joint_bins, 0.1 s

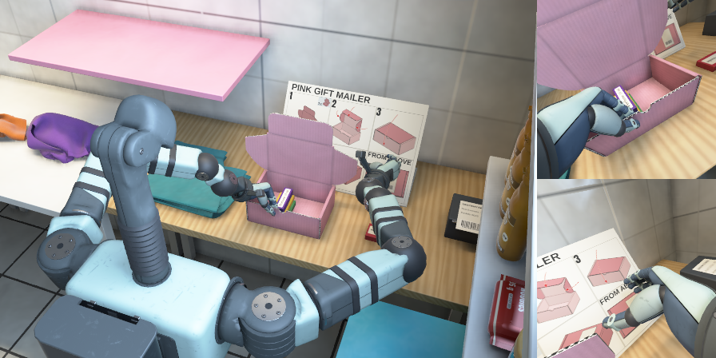R joints 91 45 75 76 10 31 3, 753 -264 966, 75 55 -37, 59 -81 -1, 66, tips 12 0 105, 18 78 106, 4 79 106, -11 79 102. L joints 102 21 66 96 35 20 -10, 568 -27 868, -1 -48 -88, -100 0 1, 0, tips 13 -31 105, 17 -43 106, 3 -43 106, -11 -43 103. Torso joints 672. Base. Camera -437 -436 1920, 70 29 -65, 36 -93 -3

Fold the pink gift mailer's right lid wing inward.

126 126 135 132 135 142 131 208 128 128 128 128 128 128 128 128 128 128 128 128 127 128 127 127 127 128 127 0 129 123 125 128 131 126 128 130 127 128 128 128 127 128 128 128
